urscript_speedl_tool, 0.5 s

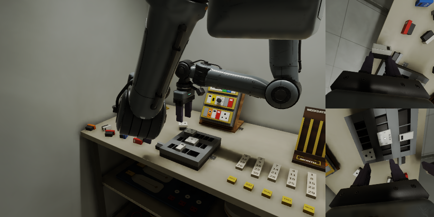R 90 366 868, 1 100 0, -62 0 -79, 55. L -51 408 757, -16 98 8, 38 -1 93, 35. Base. Camera 500, 0 35 94, 100 1 0

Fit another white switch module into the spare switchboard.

speedl(in_tool([0.067, 0.148, -0.073, -0.12, 0.29, 1.34]), a=5) # right
rq_move(93) # right
speedl(in_tool([-0.072, -0.044, -0.061, -0.56, 0.61, 1.48]), a=5) # left
rq_move(254) # left
set_base([0.000, 0.000, 0.000])
